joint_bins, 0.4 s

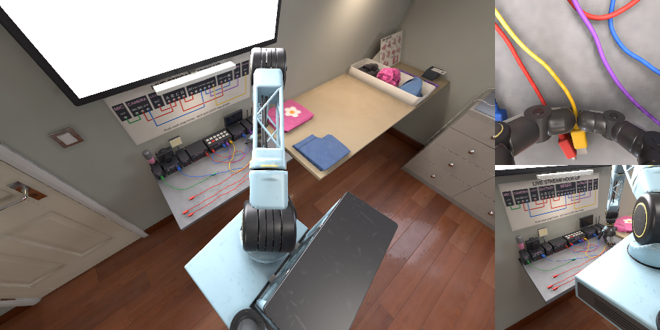R joints 47 61 0 97 1 21 -23, 517 -498 5, 1 -1 -100, 91 -42 2, 0, tips 0 -14 156, 30 115 165, 0 9 158, -30 114 166. Torso joints 633. Base. Camera -9 151 994, 41 -42 -81, -72 -69 0

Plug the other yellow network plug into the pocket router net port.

128 127 128 129 128 125 128 0 128 128 128 128 126 129 128 128 128 128 130 127 128 128 128 128
